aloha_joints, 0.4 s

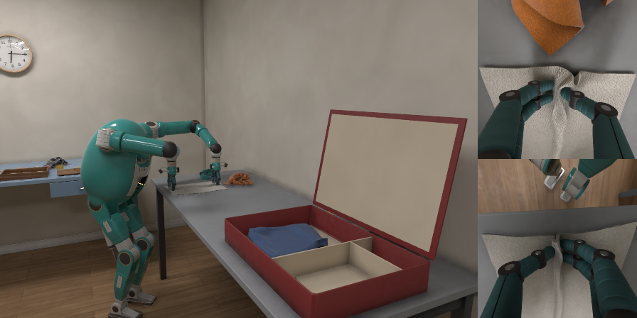R joints 102 11 -88 106 78 -80 -11, 262 117 17, 0 0 -100, -62 78 1, 7, tips 0 -12 142, 12 12 144, -12 12 144. L joints 92 74 -91 99 -90 66 -6, 493 303 17, 0 0 -100, 62 -78 0, 10, tips 0 14 142, 12 -13 144, -12 -13 144. Torso joints 438. Base. Camera 1177 -1871 608, -23 95 -18, 97 24 0
[1.604, 1.283, -1.584, 1.727, -1.564, 1.145, -0.099, 0.08, 0.000, 0.014, 0.142, 0.012, -0.013, 0.144, -0.012, -0.013, 0.144, 1.779, 0.194, -1.533, 1.849, 1.358, -1.388, -0.190, 0.05, 0.000, -0.012, 0.142, 0.012, 0.012, 0.144, -0.012, 0.012, 0.144, 0.438, 0.000, 0.000, 0.000]

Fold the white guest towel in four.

[1.603, 1.282, -1.585, 1.725, -1.564, 1.144, -0.101, 0.31, 0.000, 0.029, 0.146, 0.012, -0.028, 0.147, -0.012, -0.028, 0.147, 1.778, 0.192, -1.534, 1.846, 1.357, -1.387, -0.191, 0.32, 0.000, -0.030, 0.146, 0.012, 0.029, 0.147, -0.012, 0.029, 0.147, 0.438, 0.000, 0.000, 0.000]
